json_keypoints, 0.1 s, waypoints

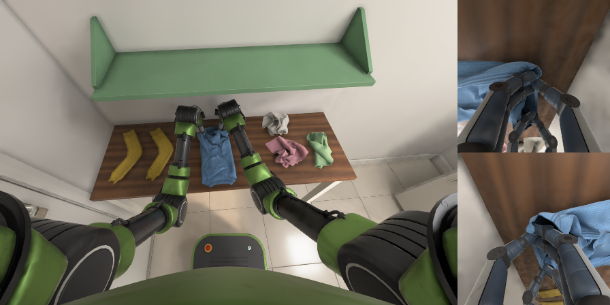R 688 37 841, 14 15 -98, -99 -4 -15, 0, tips 0 -5 146, 12 4 147, -12 4 147. L 667 139 842, 16 -12 -98, 98 13 15, 0, tips 0 5 146, 12 -6 148, -12 -4 147. Base. Camera 103 1 1531, 52 0 -85, 0 -100 0
{"right": {"points": [671.2, 19.1, 958.1, 697.9, 37.4, 842.1, 678.1, 36.6, 839.2], "thumb": [0.0, -5.1, 145.5], "index": [11.5, 3.9, 147.3], "middle": [-11.5, 4.0, 146.8]}, "left": {"points": [647.4, 153.5, 959.0, 676.9, 139.9, 843.1, 657.3, 137.3, 840.1], "thumb": [0.0, 5.2, 146.1], "index": [11.5, -5.9, 148.3], "middle": [-11.5, -4.0, 146.6]}, "base": [0.0, 0.0, 0.000]}

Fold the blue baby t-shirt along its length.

{"right": {"points": [689.8, 21.7, 949.9, 701.3, 39.0, 831.3, 681.4, 37.9, 830.9], "thumb": [0.0, 18.1, 131.8], "index": [11.5, -15.6, 136.6], "middle": [-11.5, -15.4, 136.3]}, "left": {"points": [666.0, 157.0, 948.7, 680.4, 141.7, 830.1, 660.6, 139.3, 829.7], "thumb": [0.0, -20.1, 131.1], "index": [11.5, 16.6, 136.6], "middle": [-11.5, 14.6, 136.5]}}
